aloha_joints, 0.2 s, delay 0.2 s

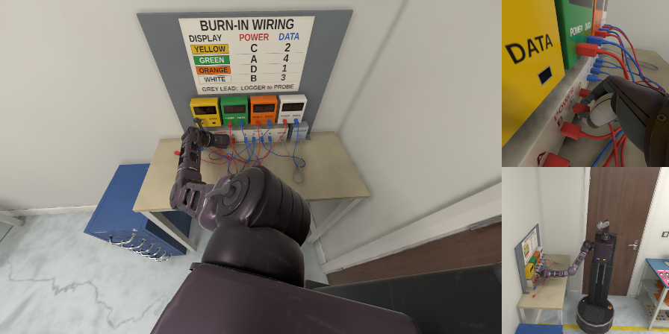R joints 43 13 74 65 -84 -66 119, 315 -633 47, 14 -60 -79, -97 -24 0, 2, tips 9 30 103, 13 52 106, 6 38 53, -8 36 47, -19 35 43. Torso joints 695. Base. Head -78 52. Camera 64 -72 609, 13 -60 -79, -98 -21 0
[0.759, 0.223, 1.287, 1.135, -1.459, -1.144, 2.076, 0.03, 0.009, 0.030, 0.103, 0.013, 0.052, 0.106, 0.006, 0.038, 0.053, -0.008, 0.036, 0.047, -0.019, 0.035, 0.043, 0.695, 0.000, 0.000, 0.000, -1.360, 0.909]

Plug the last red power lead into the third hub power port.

[0.764, 0.254, 1.280, 1.077, -1.462, -1.132, 2.103, 0.00, 0.017, 0.057, 0.090, 0.019, 0.020, 0.088, 0.006, 0.038, 0.053, -0.009, 0.036, 0.047, -0.018, 0.036, 0.043, 0.695, 0.000, 0.000, 0.000, -1.360, 0.909]
